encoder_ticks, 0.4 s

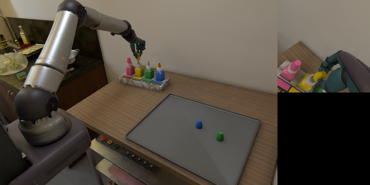R joints -23 57 -14 57 9 27 4, 770 205 180, 5 0 -100, 99 14 5, 16, tips 14 29 124, 24 60 126, 6 60 126, -10 42 56, -22 42 51. Torso joints 772. Base. Camera -98 -552 627, 63 57 -53, 62 -78 -11
1790,2694,1893,2700,2155,2358,2095,16,14,29,124,24,60,126,6,60,126,-10,42,56,-22,42,51,772,0,0,2048

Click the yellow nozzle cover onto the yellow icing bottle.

1794,2711,1904,2722,2160,2302,2091,1,16,44,120,22,52,123,6,52,122,-10,43,56,-21,42,51,772,0,0,2048
